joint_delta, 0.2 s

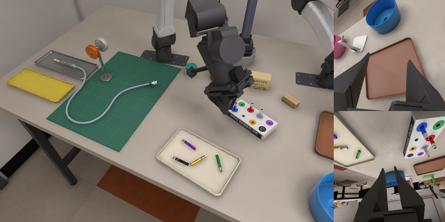R joints 39 14 96 39 75 -22, 371 -7 102, 22 52 -82, -91 41 2, 20. L joints -31 -70 164 35 65 116, 284 307 118, 82 -1 -57, -41 -70 -59, 75. Camera 839 13 602, -62 -26 -74, -32 95 -6

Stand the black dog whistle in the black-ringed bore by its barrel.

R422538461525431401500
